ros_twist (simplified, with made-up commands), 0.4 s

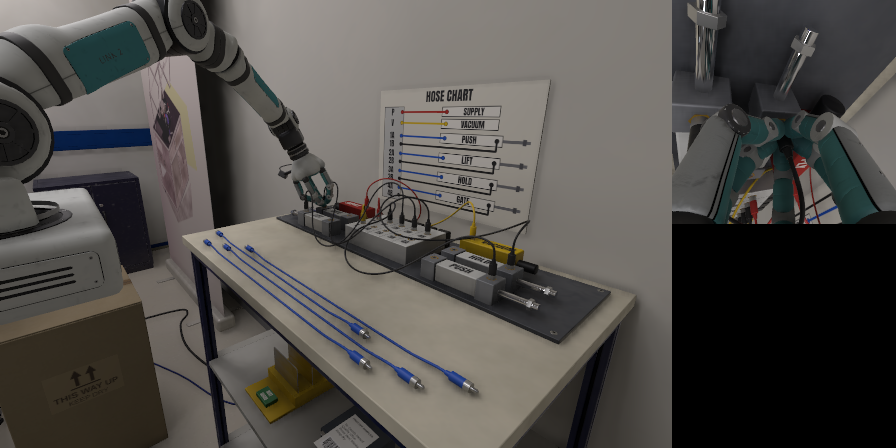R 743 288 68, 37 -22 -90, 75 -50 43, 8, tips 0 -12 142, 10 -3 145, 7 9 144, -8 10 143, -12 -3 145. Base. Camera 130 -552 324, 59 75 -30, 79 -62 -1

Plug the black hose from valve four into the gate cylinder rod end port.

twist: {linear: {x: -0.002, y: 0.000, z: -0.021}, angular: {x: 0.00, y: 0.00, z: 0.00}}
gripper: {position: 0.008}
thumb: {thumb_x: 0.000, thumb_y: 0.000, thumb_z: 0.000}
index: {index_x: 0.000, index_y: 0.000, index_z: 0.000}
middle: {middle_x: 0.000, middle_y: 0.000, middle_z: 0.000}
ring: {ring_x: 0.000, ring_y: 0.000, ring_z: 0.000}
little: {little_x: 0.000, little_y: 0.000, little_z: 0.000}
cmd_vel: {linear: {x: 0.000, y: 0.000}, angular: {z: 0.000}}
